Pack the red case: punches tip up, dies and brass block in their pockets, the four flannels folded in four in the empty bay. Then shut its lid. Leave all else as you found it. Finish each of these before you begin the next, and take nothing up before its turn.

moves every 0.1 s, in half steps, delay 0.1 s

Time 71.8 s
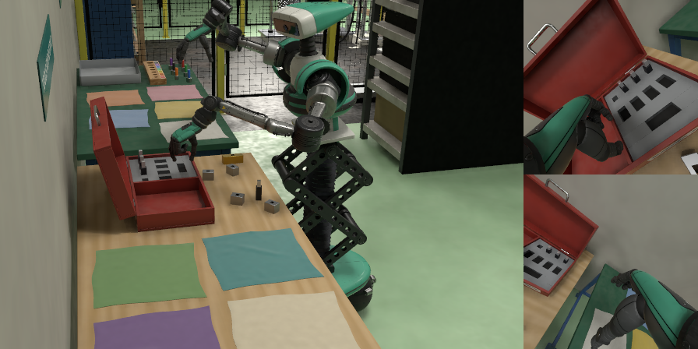C524 R439645828500600500402500480096t515488623i521606624m504606625r487607622l472604602e466639908 L435707737499600499598501520027t515482625i515425626m506456574r490460566l479461559e539674714

L606502477502510498500
L605502479500510498500
L604500477500510498500
L604502477500510498500
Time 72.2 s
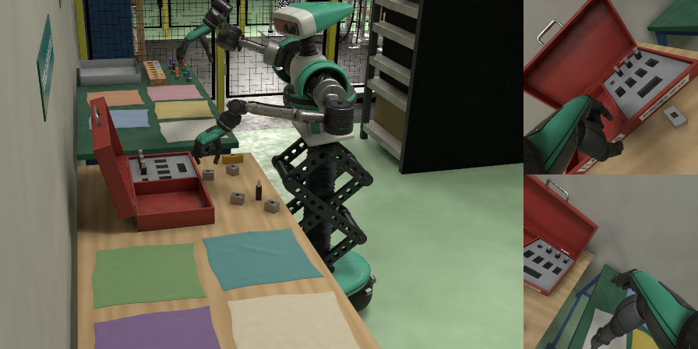C524 R439645828500600500402500480096t515488623i521606624m504606625r487607622l472604602e466639908 L459707732499600499599501512027t515482625i515425626m506456574r490460566l479461559e562659711

L604502477502510498500e598402539
L604502477502510498500
L602500476502510498500
L604502477500510498500
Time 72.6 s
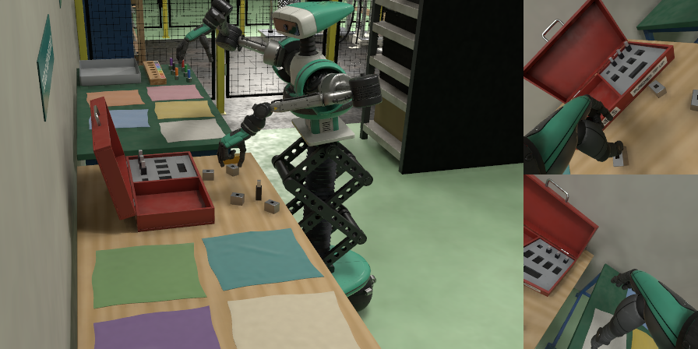C524 R439645828500600500402500480096t515488623i521606624m504606625r487607622l472604602e466639908 L479708727500600500600500505027t515482625i515425626m506456574r490460566l479461559e583638718

L600502476500510500500
L583516480502508500500
L556534486
L528544492
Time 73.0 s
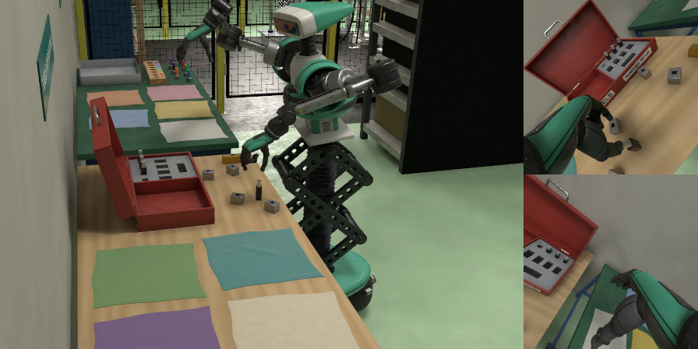C524 R439645828500600500402500480096t515488623i521606624m504606625r487607622l472604602e466639908 L498710723499600500600501499027t515482625i515425626m506456574r490460566l479461559e598630730

L509540496
L500524500
L502510500
L502500500
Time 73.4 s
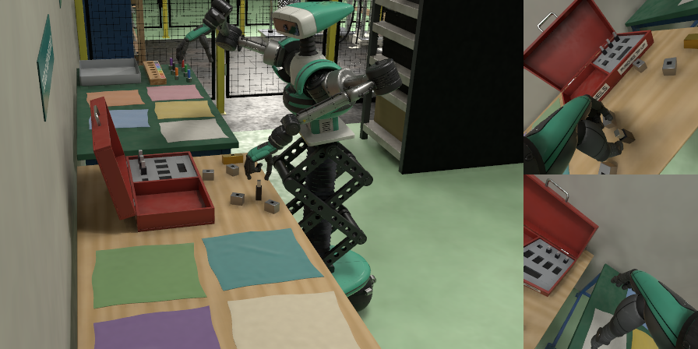C524 R438645828500600500402500480096t515488623i521606624m504606625r487607622l472604602e466639908 L500717722500600501600500499027t515482625i515425626m506456574r490460566l479461559e598630730

hold
hold
hold
L500506500498498500500
L502516498498496500500
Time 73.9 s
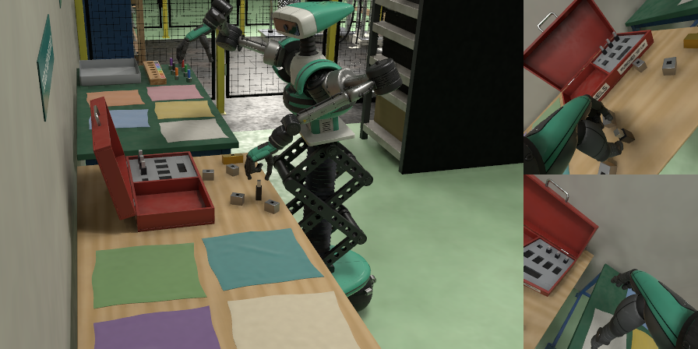C524 R439645828500600500402500480096t515488623i521606624m504606625r487607622l472604602e466639908 L500717722500600501600500499027t515482625i515425626m506456574r490460566l479461559e598630730

L502526498
L502532498500496500500
L502532498
L502528500
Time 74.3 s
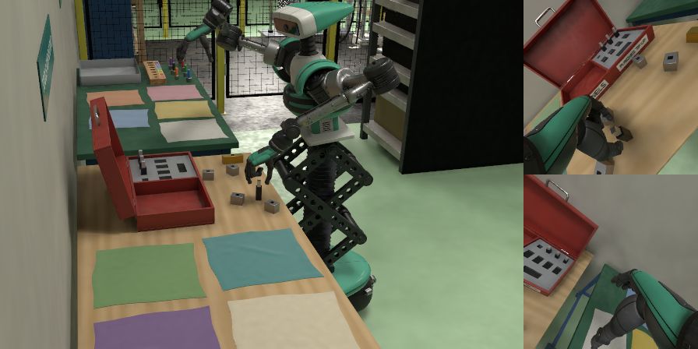C524 R439645828500600500402500480096t515488623i521606624m504606625r487607622l472604602e466639908 L500721722500600500600500501027t515482625i515425626m506456574r490460566l479461559e596629728

L500520500
L500514500
hold
hold
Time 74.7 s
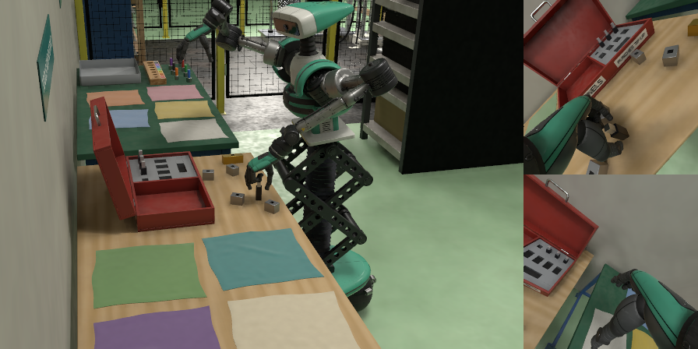C524 R439645828500600500402500480096t515488623i521606624m504606625r487607622l472604602e466639908 L500726722500600500600500502027t515482625i515425626m506456574r490460566l479461559e593630726

L500500500m500501501
hold
hold
hold
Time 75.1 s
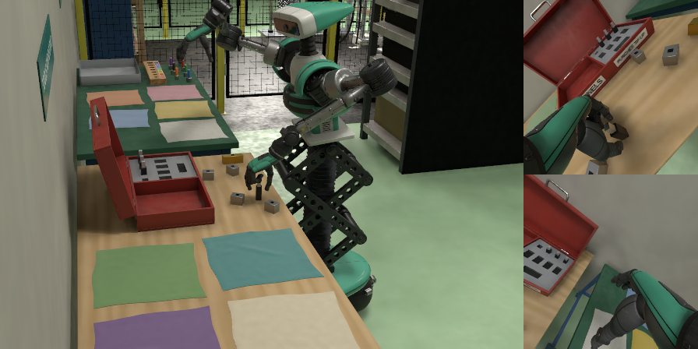C524 R439645828500600500402500480096t515488623i521606624m504606625r487607622l472604602e466639908 L500726722500600500600500502027t515482625i515425626m506457575r490460566l479461559e593630726

Lt500496500i500503500
Lt500494500i500505500
Lt500494500i500505500
Lt500494500i500505500
Lt500494500i500505500
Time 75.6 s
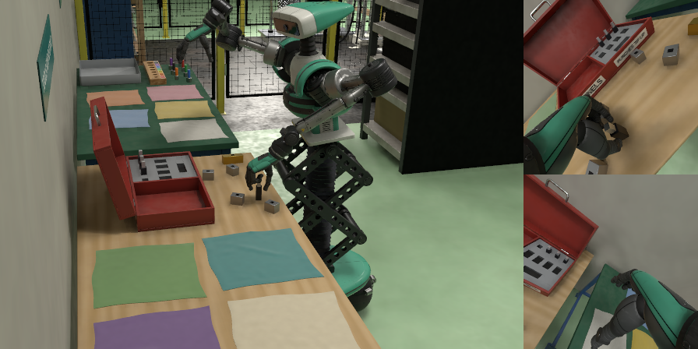C524 R439645828500600500402500480096t515488623i521606624m504606625r487607622l472604602e466639908 L500726722500600500600500502019t515477625i516429626m506457575r490460566l479461559e593630726

Lt500494500i500506500
Lt500494500i500506500
Lt500494500i500506500
Lt500500499i500506500
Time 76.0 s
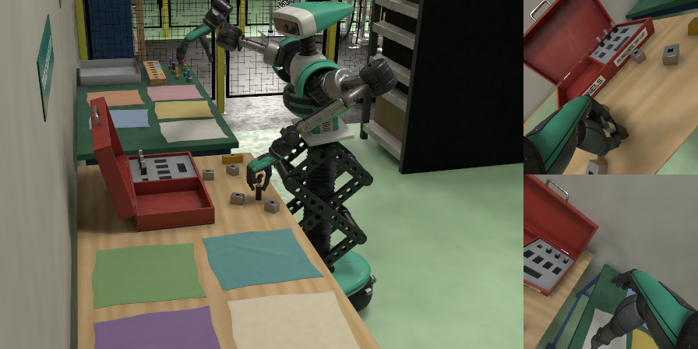C524 R439645828500600500402500480096t515488623i521606624m504606625r487607622l472604602e466639908 L500726722500600500600500502009t515471625i516436626m506457575r490460566l479461559e593630726

Li500506500
Lt500493498i500505498m500500499
Lt501486497i501508497m500500497r500500498l500499498
Lt501481495i502511495r500500497l501500497
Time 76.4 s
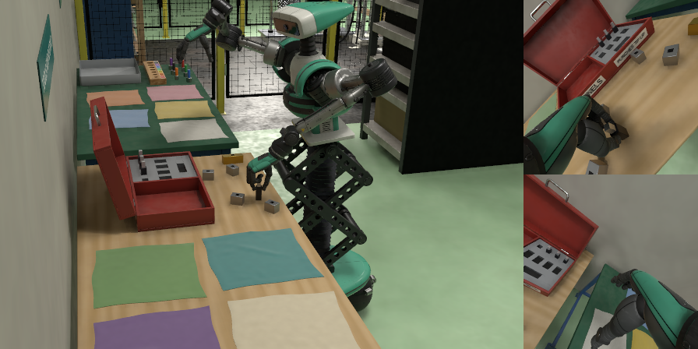C524 R439645828500600500402500480096t515488623i521606624m504606625r487607622l472604602e466639908 L500726722500600500600500502008t515471625i515439626m506457574r490460566l479461559e593630726

Lt501484496i502512496m500500497l501499497
Lt501490497i502509497m500500497r500500497l501499497
Lt501494498i501506498m500500497r500500497
Lm500500497l500500498
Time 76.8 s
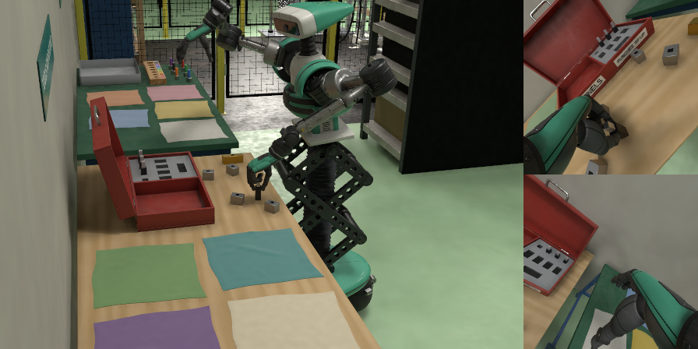C524 R439645828500600500402500480096t515488623i521606624m504606625r487607622l472604602e466639908 L500726722500600500600500502006t515468624i516438626m507457570r490459562l479460556e593630726

Lm500500497r500499497l500500498
L500492500m500500497l500499498
L500482500
L500464500
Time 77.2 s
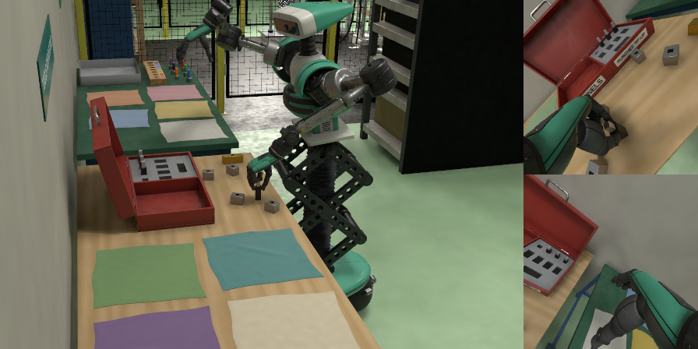C524 R439645828500600500402500480096t515488623i521606624m504606625r487607622l472604602e466639908 L500726722500600500600500502007t515469624i515438625m507456567r490459559l479459553e593630726

L500448500
L496432501i501508498m500499500
L489422504t500491498i501509498m500499499r499499499
L470430504500498500500t501490498i502510497m500499498l500500499
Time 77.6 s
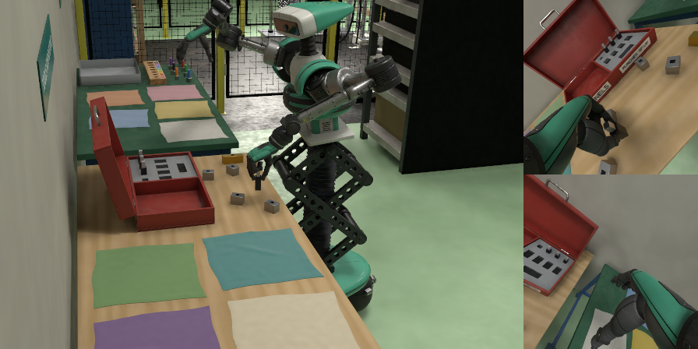C524 R439645828500600500402500480096t515488623i521606624m504606625r487607622l472604602e466639908 L500715722500600499600500502007t515469624i515438625m507456566r490459559l479459553e597628730

L441454505500496500500t501489497i502511496m500499498r500499498
L420480508502494500500t501487497i502513496m500500498r500499498l500500499
L409494512502492500500t501486496e429532443
L408498510500492500500m500500499l500499499
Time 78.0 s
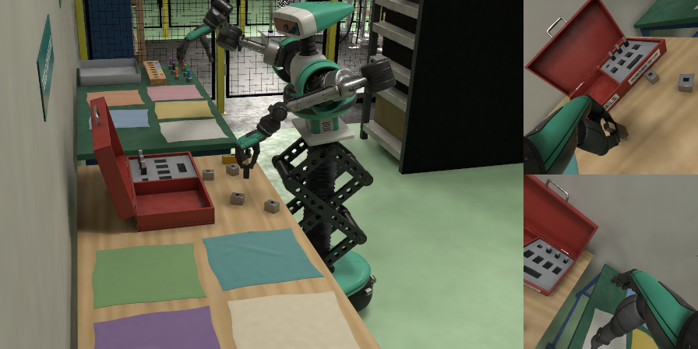C524 R439645828500600500402500480096t515488623i521606624m504606625r487607622l472604602e466639908 L490707723500600500600500504007t515468624i516438625m507455564r490457557l478459552e593629726

L409498510500492500500i502514496
L411498511500492502500
L409496512500494502500
L408496510498494502500
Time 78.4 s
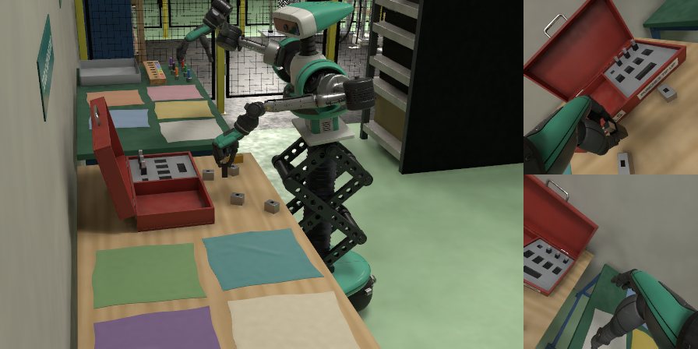C524 R439645828500600500402500480096t515488623i521606624m504606625r487607622l472604602e466639908 L469706725500600501599500510006t515468625i516438626m507455563r490457556l478458551e578640715

L408498510498494502500
L409498510498492502500
L409498510500492502500
L409496510498494502500
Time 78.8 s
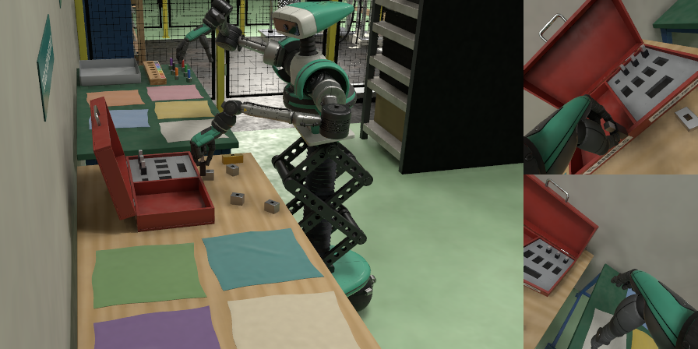C524 R439645828500600500402500480096t515488623i521606624m504606625r487607622l472604602e466639908 L451706727500600500599499516006t515468625i516438626m507455563r490457556l478458551e560662711

L407498512498494502500
L407498512498494502500
L409498512498494502500
L409496512498494502500
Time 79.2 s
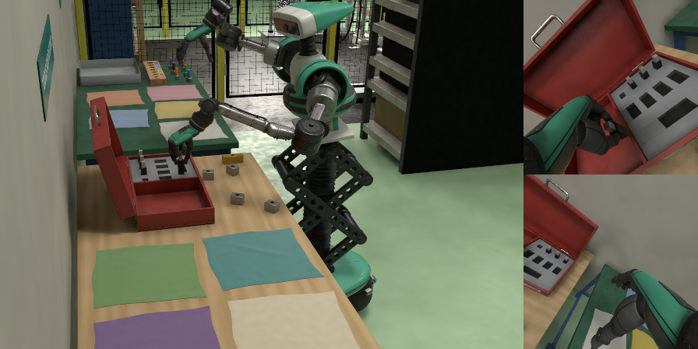C524 R439645828500600500402500480096t515488623i521606624m504606625r487607622l472604602e466639908 L432707729501600501598499520006t515468625i516438626m507455563r490457556l478458551e539677715

L409496512498494502500
L409496510498492502500
L408498510498492502500e415490548
L420508508498494502500
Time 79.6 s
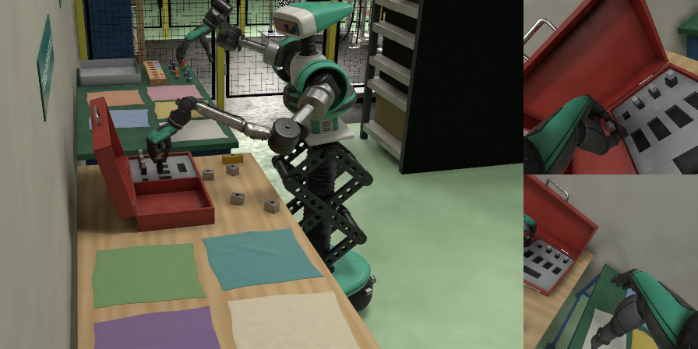C524 R439645828500600500402500480096t515488623i521606624m504606625r487607622l472604602e466639908 L414707731501600501597499525006t515468625i516438626m507455563r490457556l478458551e521680724

L443524506
L469534503
L488532499
L498522500t503487496i502514495
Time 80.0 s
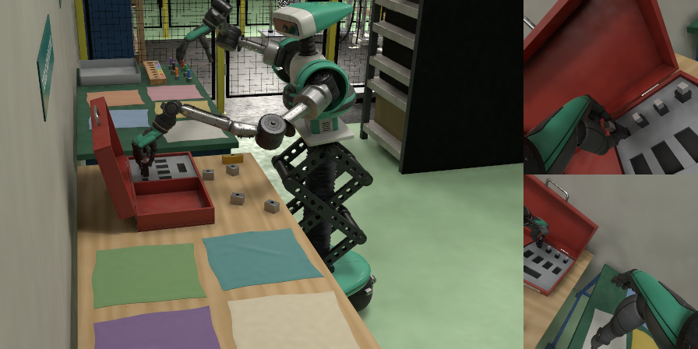C524 R438645828500600500402500480096t515488623i521606624m504606625r487607622l472604602e466639908 L403712732501600500596499527006t515468624i516438626m507455563r490457556l478458551e510680732

hold
L500502500500498502500
hold
hold
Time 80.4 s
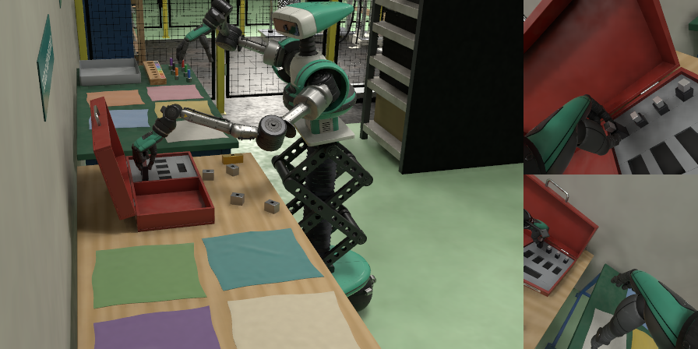C524 R439645828500600500402500480096t515488623i521606624m504606625r487607622l472604602e466639908 L403714732500600500596500528007t516468625i515439625m507455563r490457556l478458551e510681732

hold
L502496500
Lt500486496
L502500500
L500506500
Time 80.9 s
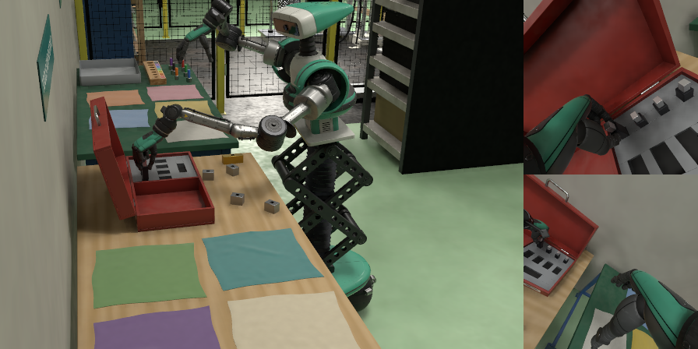C524 R439645828500600500402500480096t515488623i521606624m504606625r487607622l472604602e466639908 L403714732500600500596500528007t516468625i515439625m507455563r490457556l478458551e510681732

L500508500
L500508500
L500508500
L502508500
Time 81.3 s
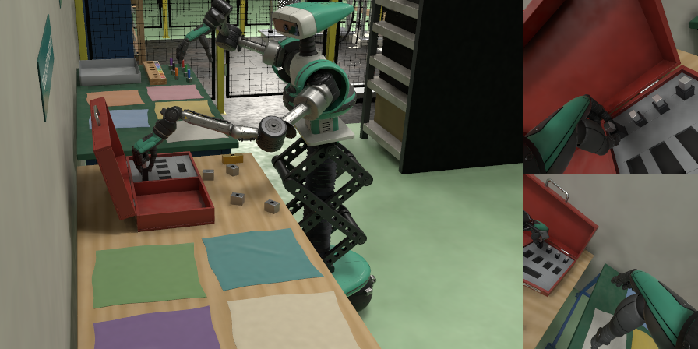C524 R439645828500600500402500480096t515488623i521606624m504606625r487607622l472604602e466639908 L403716732500600500596500528007t516468625i515439625m507455563r490457556l478458551e510682732

L502508500
L502506500
L500508500
L500508502
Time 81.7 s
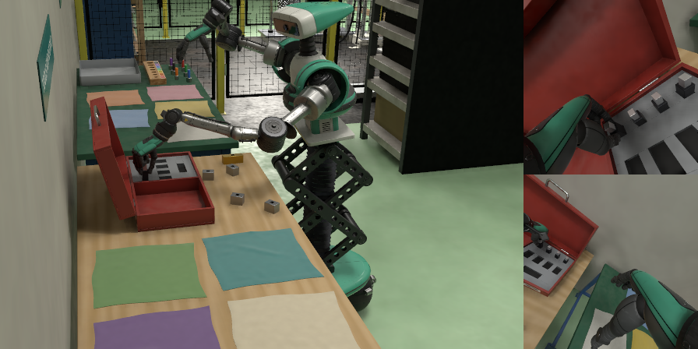C524 R439645828500600500402500480096t515488623i521606624m504606625r487607622l472604602e466639908 L403718732500600500596500528007t516468625i515439625m507455563r490457556l478458551e511682732

L502508500
L502506500
L502506500
L500508500
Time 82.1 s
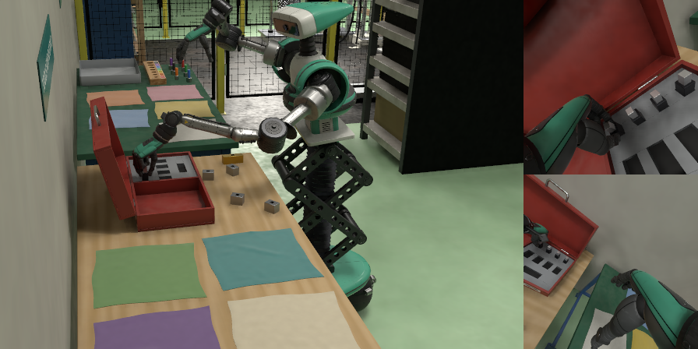C524 R439645828500600500402500480096t515488623i521606624m504606625r487607622l472604602e466639908 L403720732500600500596500528007t515468625i515438625m507455563r490457556l478458551e511683733

hold
hold
hold
hold
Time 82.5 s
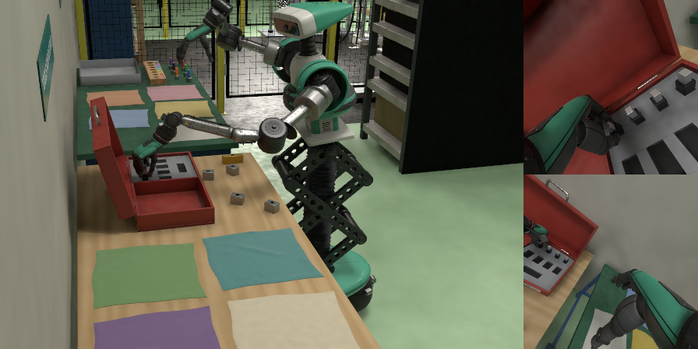C524 R439645828500600500402500480096t515488623i521606624m504606625r487607622l472604602e466639908 L403721732500600500596500528007t515468625i515438625m507455563r490457556l478458551e511683733

L502502502t500493498i501507498
Lt500501500i500501500
Li500499500
Lt500502500i500499500
Lt500502500i500499500
